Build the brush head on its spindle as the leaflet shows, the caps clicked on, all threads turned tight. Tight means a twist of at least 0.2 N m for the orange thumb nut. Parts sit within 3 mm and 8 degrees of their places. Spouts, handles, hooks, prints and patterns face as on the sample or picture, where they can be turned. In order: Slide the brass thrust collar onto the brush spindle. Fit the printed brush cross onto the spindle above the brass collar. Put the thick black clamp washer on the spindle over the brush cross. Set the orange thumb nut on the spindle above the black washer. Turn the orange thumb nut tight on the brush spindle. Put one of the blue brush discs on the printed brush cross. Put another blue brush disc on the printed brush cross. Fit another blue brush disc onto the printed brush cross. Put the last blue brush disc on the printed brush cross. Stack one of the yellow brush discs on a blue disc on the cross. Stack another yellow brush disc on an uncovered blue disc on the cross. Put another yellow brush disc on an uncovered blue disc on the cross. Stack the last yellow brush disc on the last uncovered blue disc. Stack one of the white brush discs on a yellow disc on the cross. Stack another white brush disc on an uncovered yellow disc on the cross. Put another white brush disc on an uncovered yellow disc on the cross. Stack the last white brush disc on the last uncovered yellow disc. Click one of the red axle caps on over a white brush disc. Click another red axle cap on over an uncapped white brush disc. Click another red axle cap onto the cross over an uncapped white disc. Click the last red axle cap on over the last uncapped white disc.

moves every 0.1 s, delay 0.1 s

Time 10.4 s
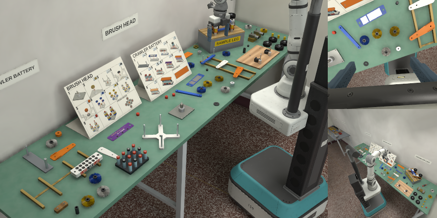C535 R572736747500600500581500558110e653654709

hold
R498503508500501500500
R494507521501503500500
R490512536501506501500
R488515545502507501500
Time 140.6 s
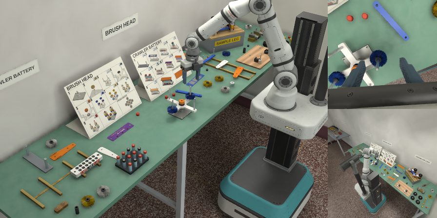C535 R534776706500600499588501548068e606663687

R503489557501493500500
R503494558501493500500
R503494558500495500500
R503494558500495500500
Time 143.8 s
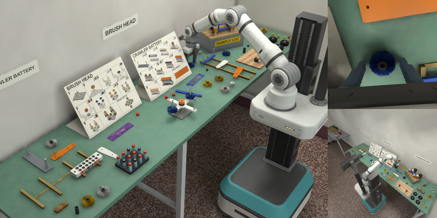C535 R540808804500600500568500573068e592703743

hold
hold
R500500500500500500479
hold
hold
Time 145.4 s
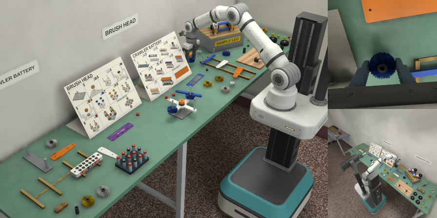C535 R540798804500600500568500573051e594698741

R499440497
R497443490
R494447480500499500500
R490458466500496500500
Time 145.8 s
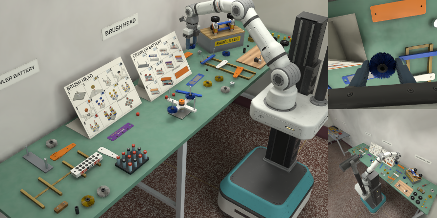C535 R540774802500600500568500573051e597689735

R486470454500492500500
R483483447500490500500
R483489444500490500500
R483494444499491500500
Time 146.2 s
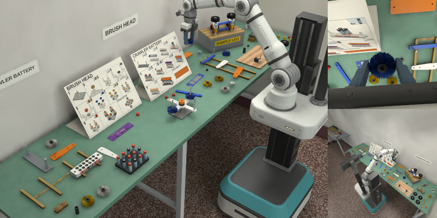C535 R535761785500600500561500579051e599679723

R483495443499491500500
R483498443499491500500
R483499443500491500500
R483503443500492500500
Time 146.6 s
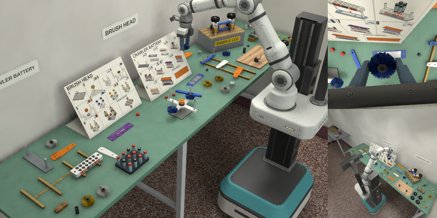C535 R527759762500600500550500587051e599672711

R482505443500492500500
R483508443499491500500
R483510444499491500500
R484513445499492500500
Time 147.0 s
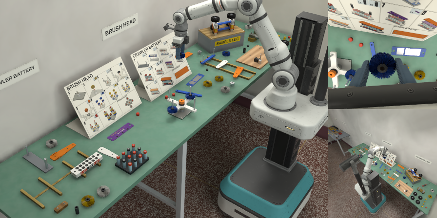C535 R520761739500600500539500592051e598670701

R483515445500492500500
R483517445500491500500
R483518446500491500500
R484518446499492500500
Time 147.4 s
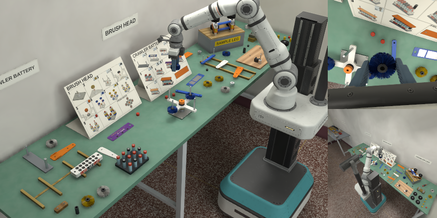C535 R513767716500600500528500596051e593670693

R485518448499492500500
R489519461499494501500
R493519477500496501500
R497513491
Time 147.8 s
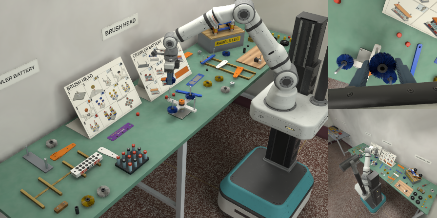C535 R507774696500600500517500598051e588673685

R499505497
hold
hold
hold
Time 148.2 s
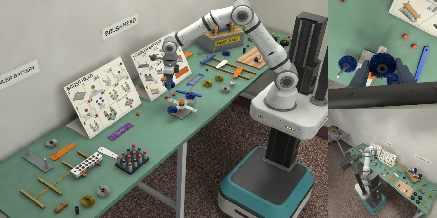C535 R506778694500600500516500599051e586674684

hold
R500504500
R499508500
R499510500
R500507500
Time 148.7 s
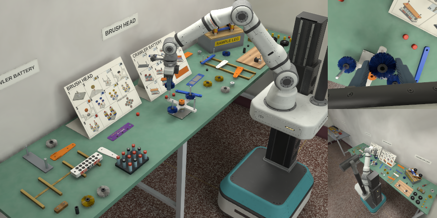C535 R506779694500600500516500599051e585675684

R501504500
hold
hold
hold
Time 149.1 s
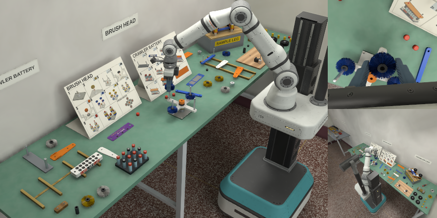C535 R506781694500600500516500599051e584676684

R500512500
R500524500
R500532500
R500531500
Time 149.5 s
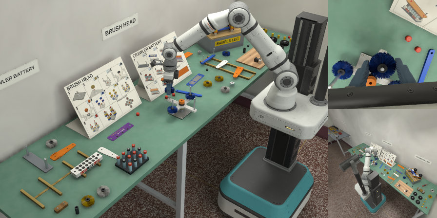C535 R506788694500600500516500599051e582677685

R500526500
R500520500
R500510500
hold
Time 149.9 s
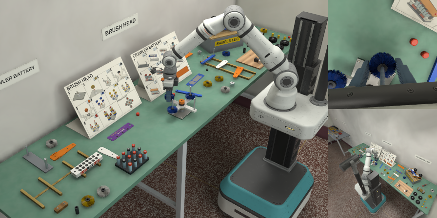C535 R506798694500600500516500599051e578682685

hold
R501500500500500500513
hold
hold
hold
